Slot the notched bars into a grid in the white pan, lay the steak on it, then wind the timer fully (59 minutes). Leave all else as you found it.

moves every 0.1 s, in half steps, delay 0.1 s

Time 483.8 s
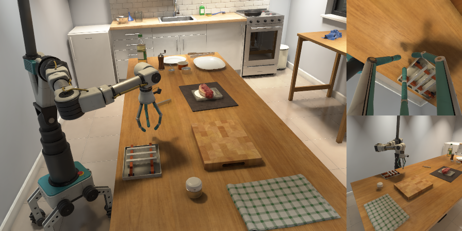C529 R466679552499600501529501404041t500482700i527516700m473516699e401615491

R512496662503484499500
R512496662503484499500
R512498662503484499500
R512498662502484501500
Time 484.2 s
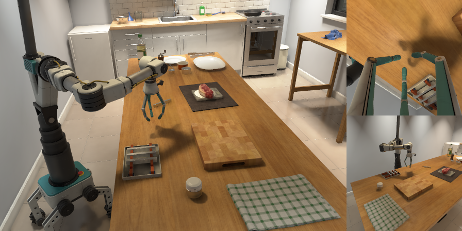C529 R468679578499600501538502408041t500482700i527516700m473516699e419613504

R512496662503484499500
R510496661503484499500
R510496661503482499500
R510498661502482501500e568490632
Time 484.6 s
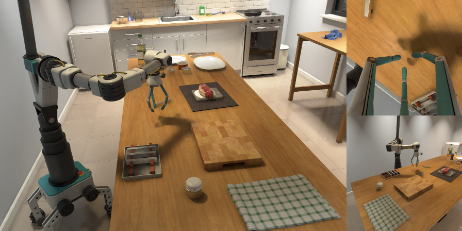C529 R471679605498600502546502411041t500482700i527516700m473516699e435611523

R512498662502482501500e560488638
R512496660503484499500
R511500657503484499500
R509510652503486499500
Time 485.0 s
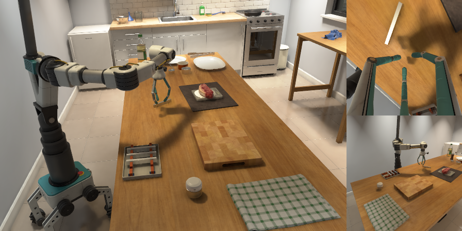C529 R473679632497600502555503417041t500482700i527516700m473516699e446610546

R507526625503488499500
R504544583503492499500
R501546541
hold
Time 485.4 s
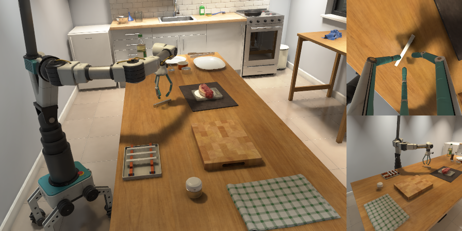C529 R475683654497600502561504421041t500482700i527516700m473516699e450610566

hold
hold
hold
hold
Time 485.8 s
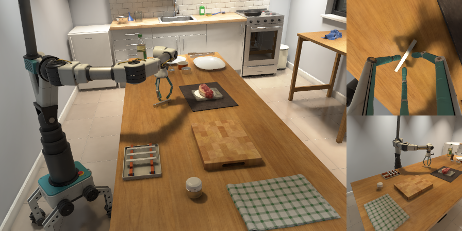C529 R475687655497600503561504421041t500482700i527516700m473516699e450612568

R497498501
R497508501
R496526500499500497500
R496542500
R495548502
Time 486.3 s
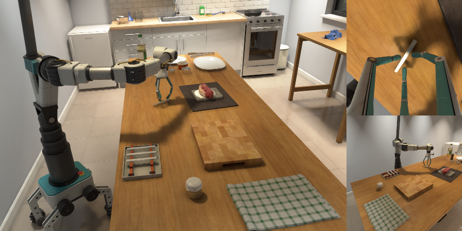C529 R475688655497600503561504421041t500482700i527516700m473516699e450613568

R495538502
R495522502
hold
hold
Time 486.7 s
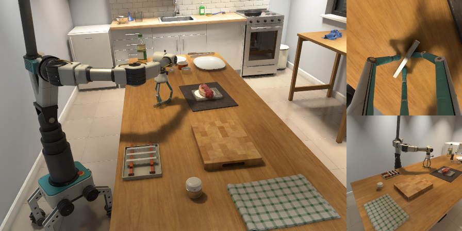C529 R475696656498600503561503421041t500482700i527516700m473516699e450615568

hold
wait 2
R497496497
hold
hold
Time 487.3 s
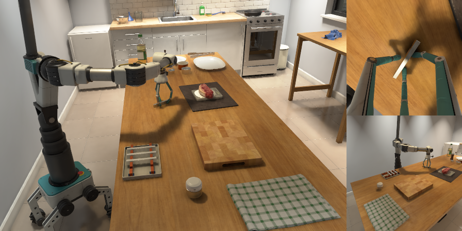C529 R475696656498600503561503421041t500482700i527516700m473516699e450616568

hold
hold
Rt500513499i494497500m505496500
hold
Rt500511499
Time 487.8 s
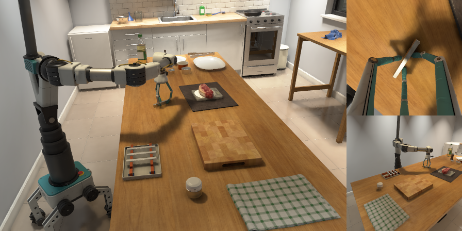C529 R475696655498600503561503421032t500490699i524514700m476514699e450616568

Rt500508499i497497500m503498500
Rt500510497i496495499m505496499
Rt500513496i495493498m506494499
Rt500514494i493491497m507492498
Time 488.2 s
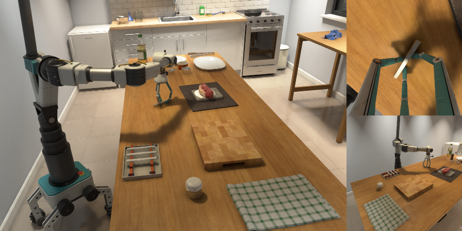C529 R475696655498600503561503421027t500494700i523515700m478515700e450616568

Rt500516493i492489496m507489498
Rt500516492i492487496m507487497
hold
hold
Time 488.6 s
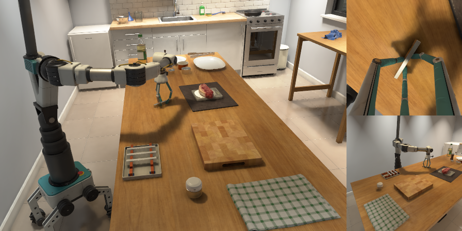C529 R475696655498600503561503421025t500495699i521514699m479515700e450616568

hold
R497470501
R497440497499502497500
R494402483497502497500e499458487
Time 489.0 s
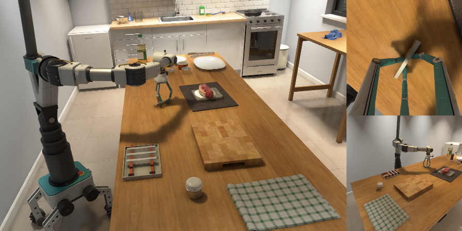C529 R475694655498600503561503421025t500495698i521514699m479514700e450615568

R492386456495504496500
R490406416496508499500
R486440376498512499500
R487474349498514499500
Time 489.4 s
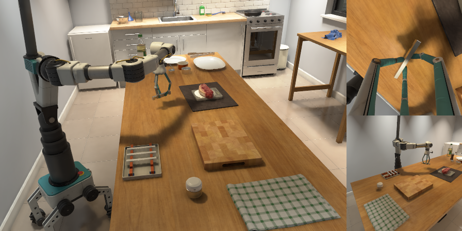C529 R474678647500600501559501419025t500495698i521514699m479514700e449608563

R487490338500516500500
R485496337500516500500
R482498338499516502500
R482496338499516502500
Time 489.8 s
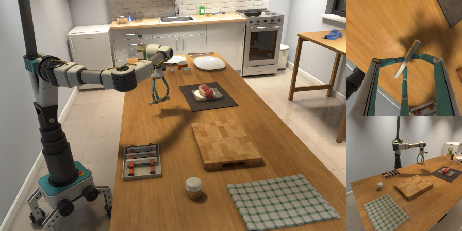C529 R472677621501600501552501414025t500495698i521514699m479514700e443609539

R482496338499516502500
R485496337499516502500
R485496337498514499500
R485496337498514499500
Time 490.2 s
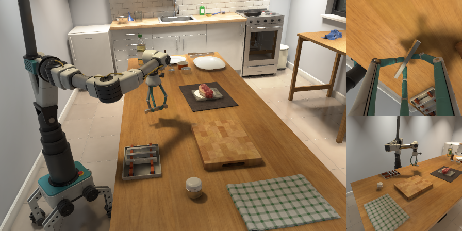C529 R470677594500600502544501410025t500495698i521514699m479514700e430612517

R484498339498514499500e398520399
R485498337499516502500e393522411
R484498339499516502500
R484498339499516502500
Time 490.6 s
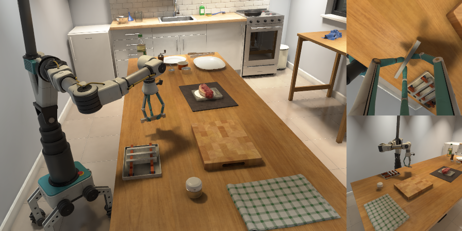C529 R468677567501600501536501407025t500495698i521514699m479514700e413614499

R484496339500516500500
R485496337500516500500e397510446
R485496337500516500500e404510455
R485496337500516500500e413512465
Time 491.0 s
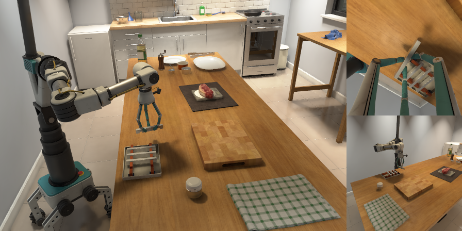C529 R466677540500600502527502404025t500495698i521514699m479514700e395617488

R485498337498516499500e420510473
R485498337498516499500e429508478
R484496339498514499500e440502483
R483500341500514500500e449498486
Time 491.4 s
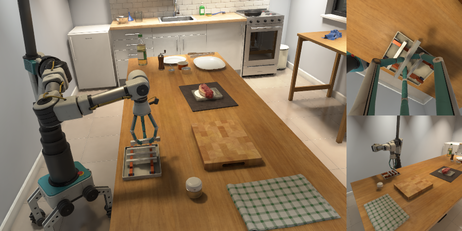C529 R464677513500600502519502402025t500495698i521514699m479514700e381619483

R483510352500514500500e461502491
R488530390e478510496
R492544434498506499500
R496538473
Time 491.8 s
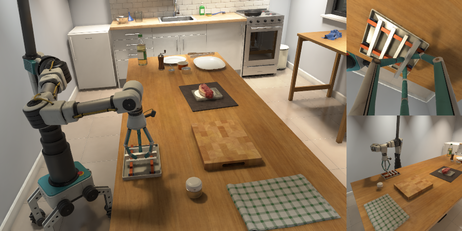C529 R461680491500600503512503401025t500495698i521514699m479514700e372619481

hold
hold
hold
hold
hold
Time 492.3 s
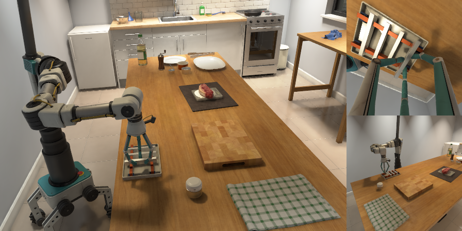C529 R461684488500600502511502401025t500495698i521514699m479514700e371620481

hold
R499496504
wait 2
R500514504494500500500
R500528504489498500500
R500536504489498500500
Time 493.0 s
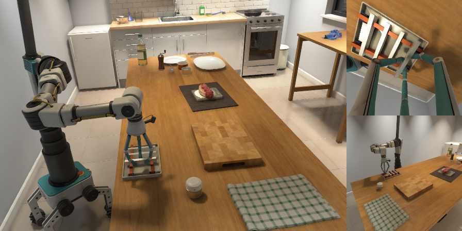C529 R461684488501600501511501401025t500495698i521514699m479514700e371620481

R499532504
R497528501
R497522501e506514502
R497514501
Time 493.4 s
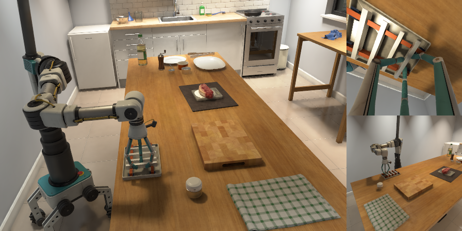C529 R461691489500600497512497401025t500495698i521514699m479514700e371620481

R499506502
hold
hold
Rt500487501i505503500m495503500
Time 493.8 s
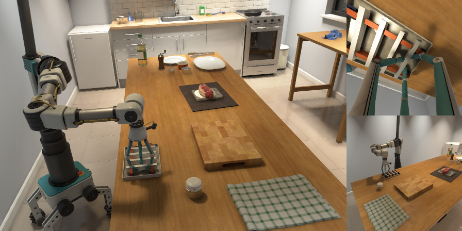C529 R461693489500600497512497401025t500495698i521514699m479514700e371621481

Rt500488501i508505500m492505500
Rt500488501i512507500m488507500
Rt500488501i507504500m494504500
Rt500495501i501499501m500499500
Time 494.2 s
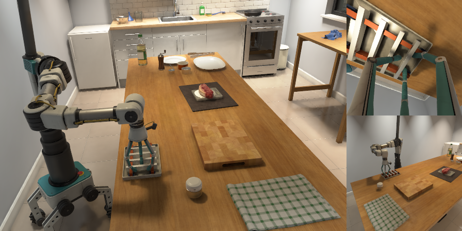C529 R462693489500600497512497401043t500483699i527518699m472519700e371621481

Rt500499500i499496501m503495500
Rt500503500i497494501m505492500
Rt500503500i495493501m504496500
Ri497498500m502500500
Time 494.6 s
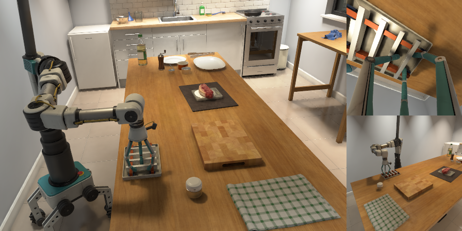C529 R462693489500600497512497401042t500479700i527515700m474515700e371621481

Ri497500499m501501500
Rt500499500i499502498m500503500
Ri500503497m499501500
Ri503503498
Ri502501500
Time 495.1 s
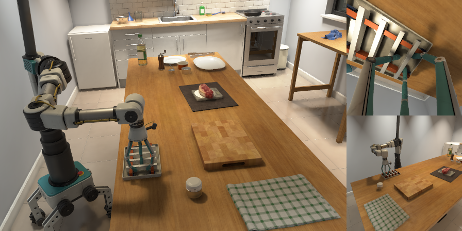C529 R462693489500600497512497401040t500480700i524516698m475517700e371621481

R497484501t500490500i502498502m499499500
R497458501t500484500i505500502m494501500
R502422505500510500500t500481500i510504501m490504500e514480501
R509390514501530498500t500476500i513507500m486507500e525472503
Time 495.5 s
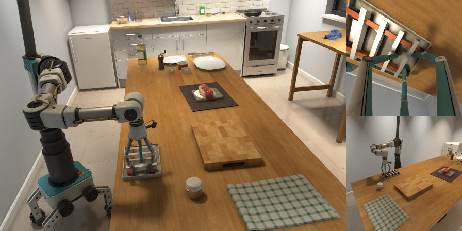C529 R462690488500600497512497401051t500470699i529517700m471517700e371621481

R519388527501556498500t500477499i515509500m485509500e536454506
R528412537501582498500t500483500i515509500m484509500
R534440546501598498500t500486500i516509500m485509500
R537458549503606499500t500487501i515508500m485509500e554464515
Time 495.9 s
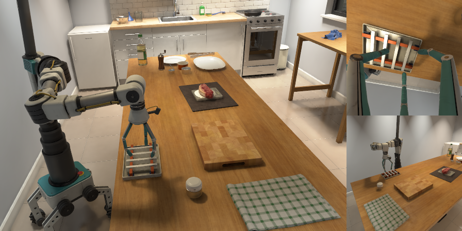C529 R465673493501600497479497402099t500442699i547527700m452527700e375614481

R538464550503610497500t500491500e554466517
R538466550503612499500e553474519
R538468550503610499500e557488520
R537468547503608499500e557496520
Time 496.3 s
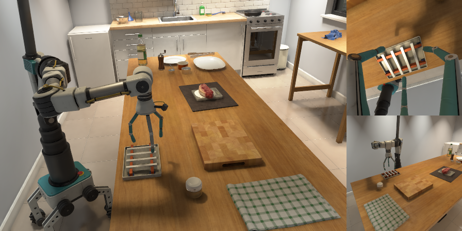C529 R471668500500600498426499433125t500431700i559534700m440534700e383609484

R534470544501598498500e548498519
R525476534501580498500e543494517
R516482524500556500500e527488513
R507488514
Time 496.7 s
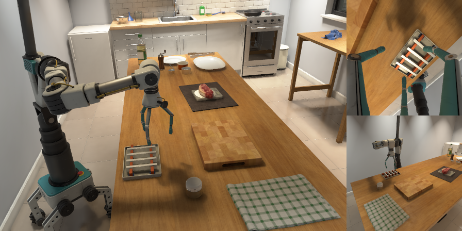C529 R477664507500600499402500479125t500431700i559534700m440534700e391608487

R500494504500514500500
hold
hold
hold
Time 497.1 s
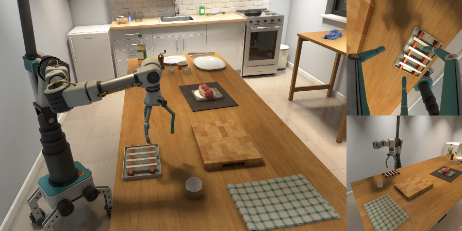C529 R478663508500600499401499489125t500431700i559534700m440535700e392606487

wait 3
R496496500
hold
hold
B502499504
B506499515
B513498531
B519497547
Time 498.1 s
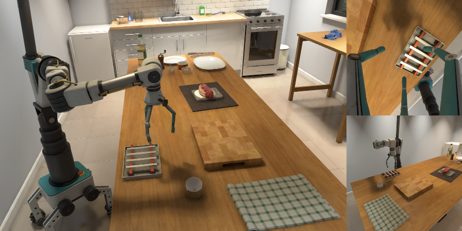C529 R480663511500600500401500487125t500431700i559534700m440535700e395606489

R500498504 B525496560
B528497568
B530497572
B530497571
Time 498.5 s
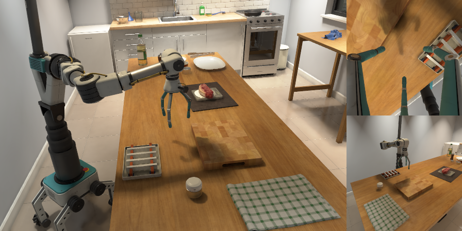C529 R500663546500600500404500471125t500431700i559534700m440535700e419606510

B528497567
B523497557
B518497544
B511498528
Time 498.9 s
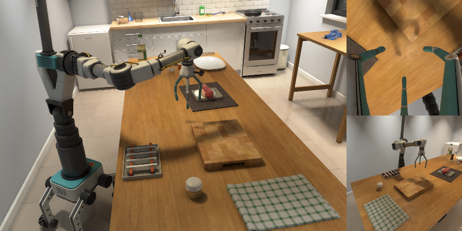C529 R516663591500600499412499453125t500431700i559534700m440535700e444606540

B505499512
hold
hold
hold
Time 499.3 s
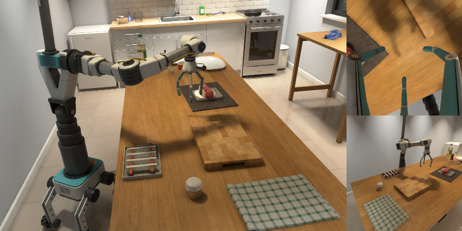C529 R519663603500600499414499449125t500431700i559534700m440535700e449606549

hold
hold
R499498504
R505498526500504500500
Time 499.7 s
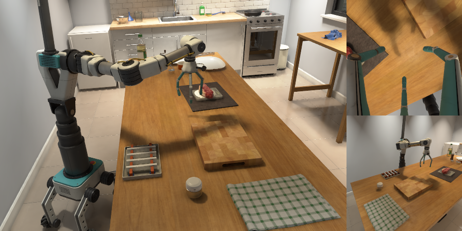C529 R519663603500600499414499449125t500431700i559534700m440535700e449606549

R513498555500508500500
R523500593500516500500
R531502624500520500500
R537502646501524498500
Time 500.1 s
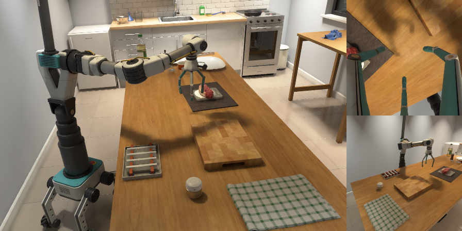C529 R522663613500600499411499454125t500431700i559534700m440535700e453606554

R538502655501524498500
R540502655501524498500
R540502655501524498500
R540502655501524498500
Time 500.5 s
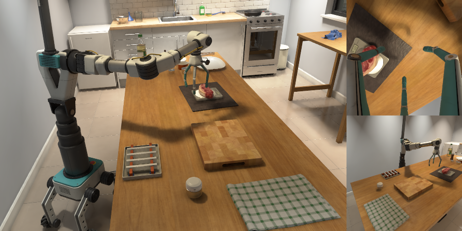C529 R529664638500600499406499467125t500431700i559534700m440535700e465608573

R538502655501524498500e545520659
R537508652501524498500e532512663
R534514642501524498500
R527526612501518498500
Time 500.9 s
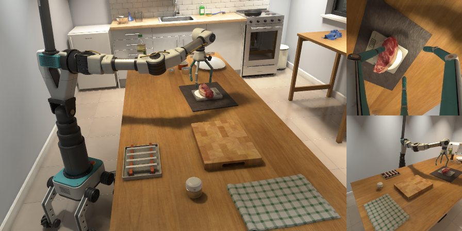C529 R536665663499600500402499480125t500431700i559534700m440535700e473612598

R516536575501512498500
R508530535
hold
hold
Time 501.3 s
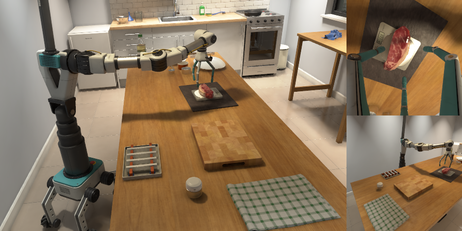C529 R539671676499600500401499487125t500431700i559534700m440535700e474613615

R496498500501500498500
hold
hold
hold
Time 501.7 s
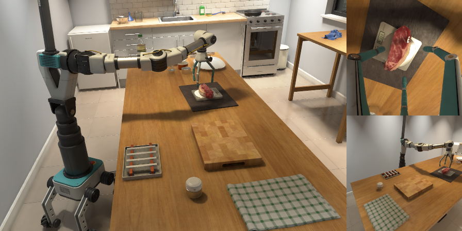C529 R540671676500600500401500487125t500431700i559534700m440535700e475613615

hold
R506520500500490500500
R514544501500480500500
R514564501500480500500
R508570501
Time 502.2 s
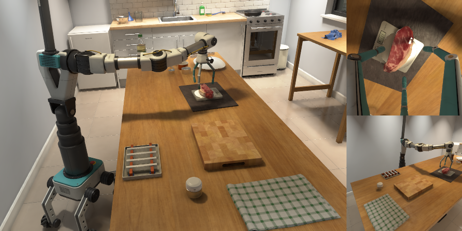C529 R541676676500600500402500481125t500431700i559534700m440535700e474614616

R501566498
R497560497501498498500
R497540497
hold
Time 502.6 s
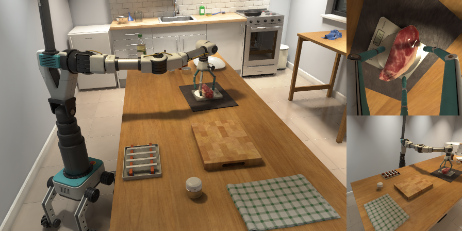C529 R542687677500600500403500477125t500431700i559534700m440535700e474618617

hold
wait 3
R494496500
hold
R494496500
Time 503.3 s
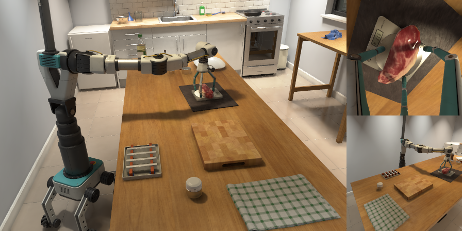C529 R542689676500600500403500477125t500431700i559534700m440535700e474619616

hold
hold
Rt500512501i489494501m510494501
hold
Rt500512501i489494501m510494501
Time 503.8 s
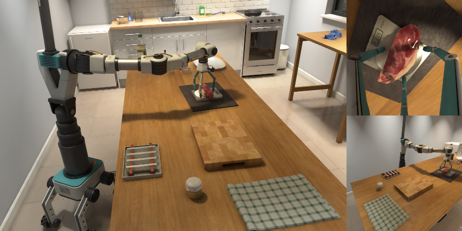C529 R542689677500600500403500477120t500434700i557533700m442533700e474619616

Rt500512500i489494500m510494500
Rt500512500i490494500m510494500
Rt500512500i490494500m510494500
Rt500512499i490494499m510494499
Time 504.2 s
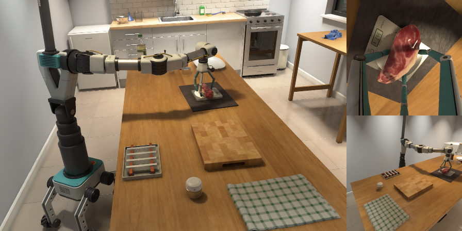C529 R542689677500600500403500477087t500450701i542524701m457525701e474619616

Rt500512499i490494499m510494499
Rt500511499i490494499m510494499
Ri490494499m510494499
Rm510494499
